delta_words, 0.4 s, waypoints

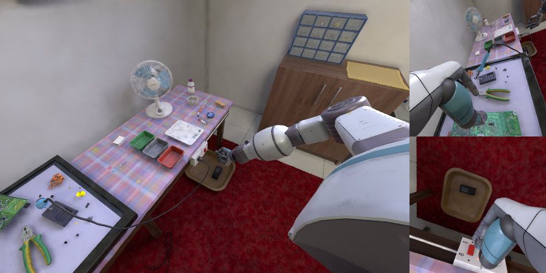R 80 834 664, -69 26 68, 18 97 -19, 0, tips 30 55 100, 26 60 154, 8 54 93. L -640 462 -26, 0 100 1, -5 1 -100, 25, tips 22 -26 153, 22 -90 155, 8 -54 93. Base. Head -40 46. Camera 1324, 0 72 70, 100 0 0

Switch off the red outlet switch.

R left 19 down 64 away 10 tipaway 0t500500500i500500500m500500500 L right 0 open 1t500499500i500500500m500500500 B500500500 E501500
